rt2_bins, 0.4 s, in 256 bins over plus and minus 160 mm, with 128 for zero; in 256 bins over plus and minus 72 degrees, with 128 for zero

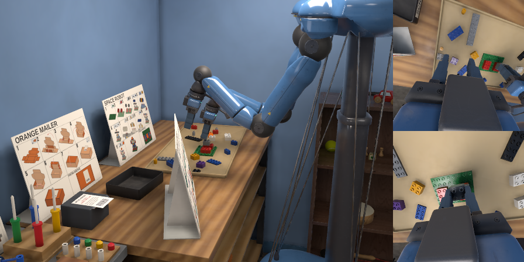R 525 -181 89, 25 -2 -97, -6 -100 1, 30. L 563 58 207, 27 -9 -96, -1 -100 9, 44. Base. Camera 251 1839 706, 15 -95 -28, -99 -16 0

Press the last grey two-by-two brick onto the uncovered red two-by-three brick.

0 122 164 111 128 128 128 254 128 128 128 128 128 128 136 128 128 128
